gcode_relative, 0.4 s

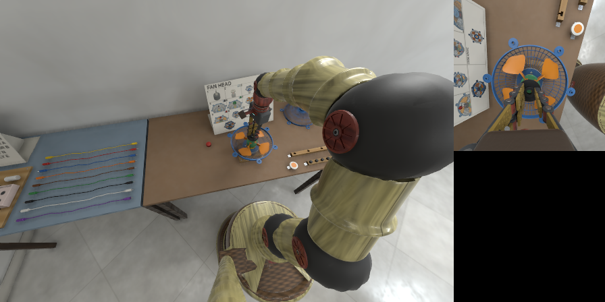R 484 -22 181, 1 1 -100, -96 -26 -1, 23. Base. Camera 43 181 791, 51 -8 -86, -15 -99 0

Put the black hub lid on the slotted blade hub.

G91 G1 X-0.1 Y-1.0 Z-2.3 A0.0 B0.0 C0.0 S17.4
